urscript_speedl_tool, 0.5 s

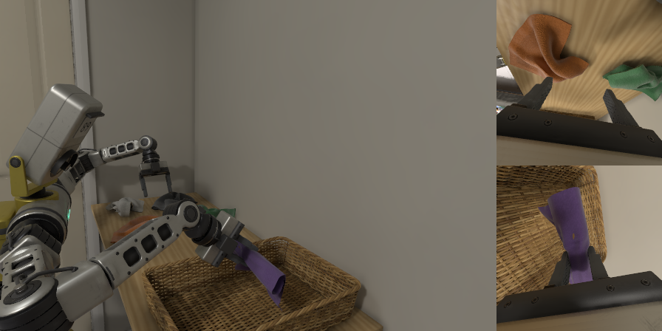R 14 375 734, 69 60 41, 51 -80 31, 30. L -353 398 1298, 29 88 -37, 84 -4 54, 90. Base. Camera 532, 1 21 98, 100 -4 0

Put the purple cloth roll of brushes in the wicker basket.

speedl(in_tool([-0.002, -0.055, 0.062, -0.09, 0.00, 0.00]), a=5) # right
rq_move(207) # right
speedl(in_tool([0.000, 0.000, 0.000, 0.00, 0.00, 0.00]), a=5) # left
rq_move(47) # left
set_base([0.000, 0.000, 0.000])
